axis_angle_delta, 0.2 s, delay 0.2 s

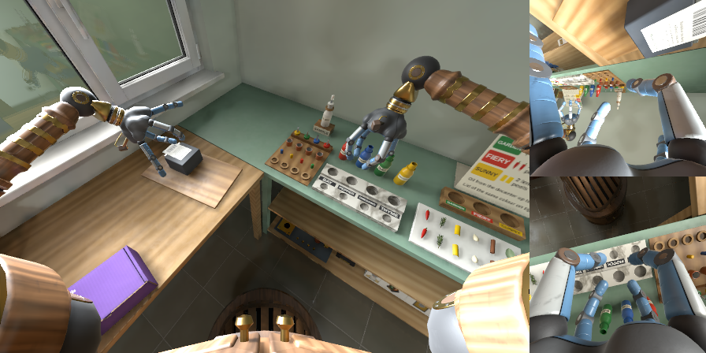R 590 -347 1046, -23 25 -94, 97 -3 -24, 62, tips 0 -41 179, 41 0 179, 0 41 179, -41 0 179. L 695 344 1044, 23 -68 -70, 36 73 -59, 50, tips 0 35 179, 146 0 158, 0 -35 179, -146 0 157. Base. Head 0 52. Camera 112 0 1558, 61 0 -79, 0 -100 0

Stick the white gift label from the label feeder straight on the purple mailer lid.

right position: 0.0 0.0 0.0; gripper: 6.2; index: 0.0 0.0 0.0; middle: 0.0 0.1 -0.1; ring: 0.0 0.0 0.0
left position: 3.4 6.1 -0.6; gripper: 4.1; thumb: 0.0 -0.4 0.0; index: -0.1 0.0 0.0; middle: 0.0 0.4 0.0; ring: 0.0 0.0 0.0
base: 0.0 0.0 0.0
head: -0.1 0.0
